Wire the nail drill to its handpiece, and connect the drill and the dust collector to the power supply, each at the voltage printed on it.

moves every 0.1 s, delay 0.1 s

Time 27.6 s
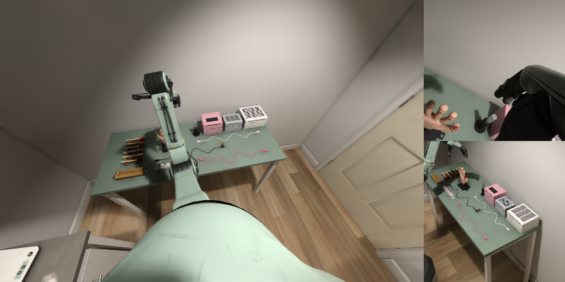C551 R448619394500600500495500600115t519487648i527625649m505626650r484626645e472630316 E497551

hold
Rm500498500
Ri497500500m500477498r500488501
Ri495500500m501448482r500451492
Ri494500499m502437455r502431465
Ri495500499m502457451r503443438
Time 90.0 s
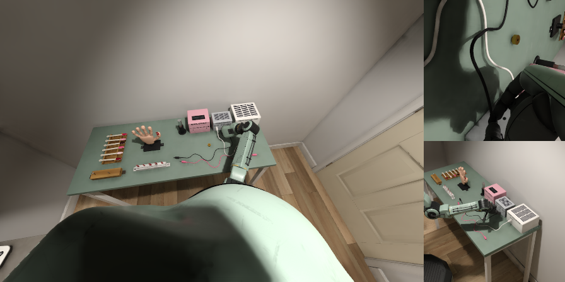C556 R532695406511560579407534486000t524542628i524568631m508554576r486552567e522653288 E525556

R500504507t502511494i502491495
R500501505t502510495i502492496m500500499
hold
Rt501509495i501492496
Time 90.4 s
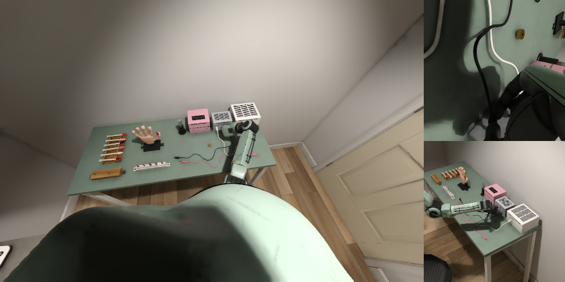C556 R532697409511560579407534486000t523542628i525568631m508554575r486552567e523651291 E525556

hold
hold
R499500502
R498501504
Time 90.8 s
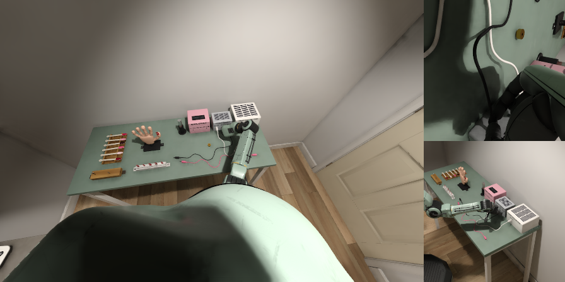C556 R532697409511560579407534486000t523541628i524568631m508554575r486552567e523651291 E525556

R498501504
R499500503
R500499503499500500500
R500499504
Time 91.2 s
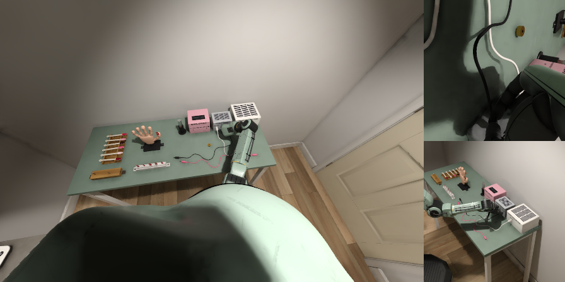C556 R532697411511560579407534486000t523541628i524568630m508554575r486552567e523650292 E525556

R500499505t501512494i502490495m500500501
R500500505t501514493i502488493
Rt502516492i503486492
Rt502518491i503484491
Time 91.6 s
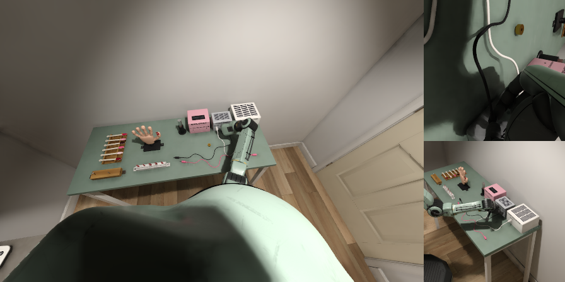C556 R531697412511561579407534486000t524542628i524568630m508554576r486552567e523649294 E525556

Rt502520489i503483489
Rt502520489i501482488
hold
R500500503
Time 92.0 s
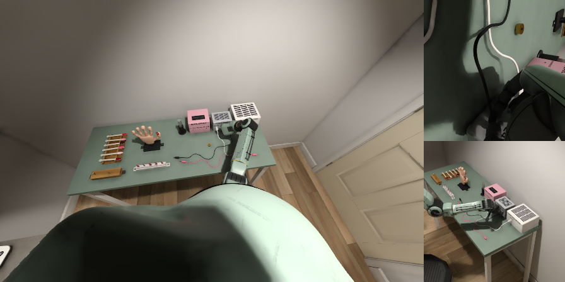C556 R532697412511561579407534486000t523542628i526568631m508554576r486552567e523649294 E525556

R500500504
R500500505
R500500506
hold
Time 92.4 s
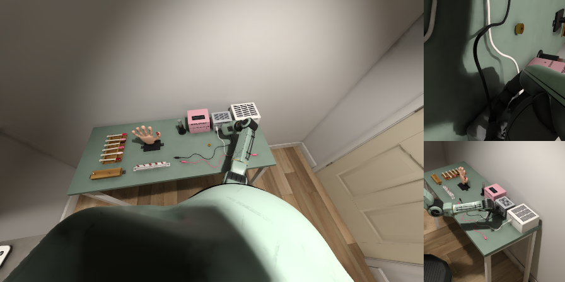C556 R532697413511561578407534486000t523542628i526568630m508554576r486552567e523649294 E525556

hold
R499500507
R499500508
R499500509
R499500510
